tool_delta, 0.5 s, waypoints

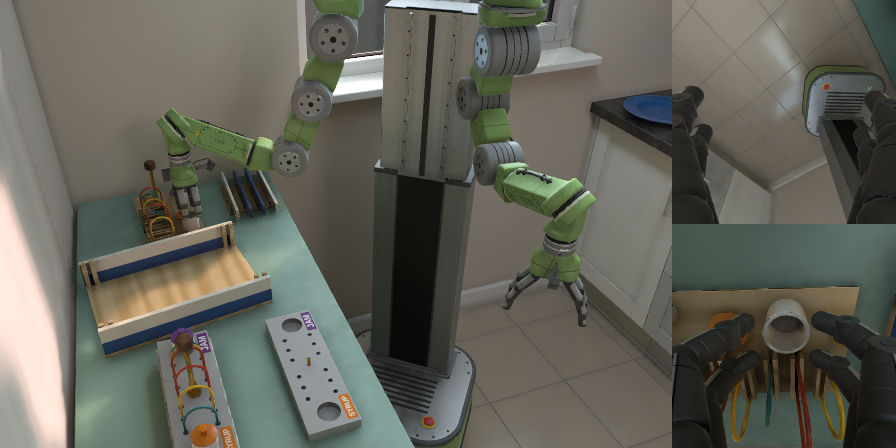R -425 905 1465, 0 100 0, 41 0 -91, 45, tips 18 -31 147, 18 30 146, -18 30 146, -18 -30 147. L 422 846 970, 0 100 0, -93 0 36, 126, tips 18 74 147, 18 -74 147, -18 -74 147, -18 74 147. Base. Camera 974, -1 55 84, 100 1 0

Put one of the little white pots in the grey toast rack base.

R500502524500499500501t500500501i500500499m500500499r500500499 L500500500500500500500 B500500500
